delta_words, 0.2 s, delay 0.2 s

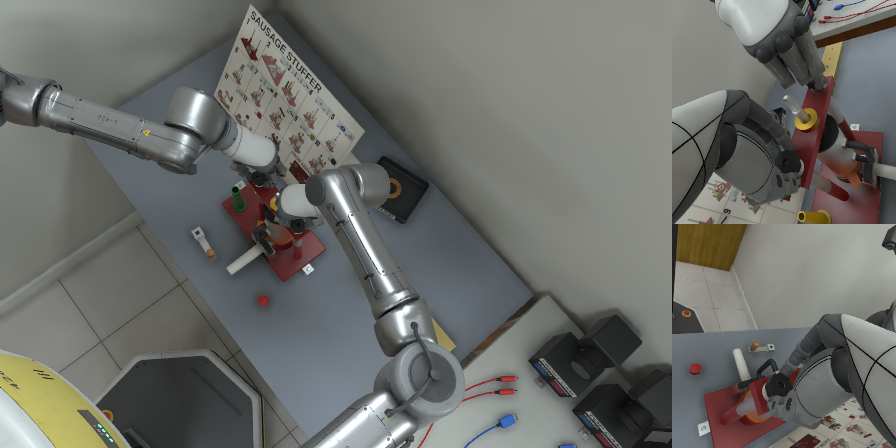R -5 1080 348, 1 100 -1, -99 1 14, 11, tips 15 32 134, 17 71 135, 7 47 74, -11 43 65. L -89 1082 448, -1 100 1, -99 -1 15, 22, tips 15 -31 134, 26 -69 135, 6 -68 134, -11 -43 66. Base. Camera 1340, 6 95 31, 100 -7 0

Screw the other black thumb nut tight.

R near 1 cw 46 close 11t502520494i503480494m500500495r500501496 L up 1 away 1 tipnear 1 cw 45 close 15t501480494i499509497m500509496r500498495 B500500500
